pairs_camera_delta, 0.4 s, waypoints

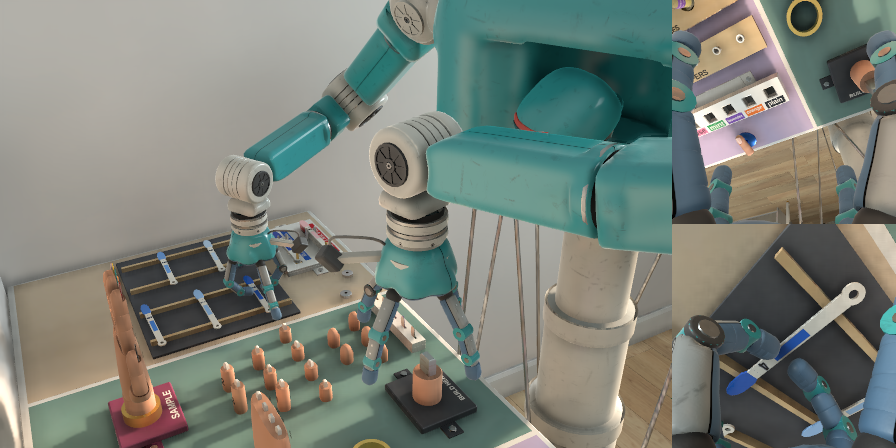R -136 117 1176, 4 88 47, -90 24 -37, 13, tips 0 -13 111, 93 0 112, 0 13 112, -91 0 113. L 85 124 728, 4 88 47, -72 -30 62, 126, tips 0 73 123, 73 0 123, 0 -73 123, -73 0 123. Base. Camera 666, -4 -88 -47

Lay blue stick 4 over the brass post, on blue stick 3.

R: position x=+1 y=+5 z=+2 grip=+1 thumb thumb_x=+0 thumb_y=+0 thumb_z=+1 index index_x=+3 index_y=+0 index_z=-3 middle middle_x=+0 middle_y=+0 middle_z=+0 ring ring_x=-5 ring_y=+0 ring_z=-4 | L: position x=+0 y=+0 z=+0 | base forward=+0 left=+0 turn_left=+0.0
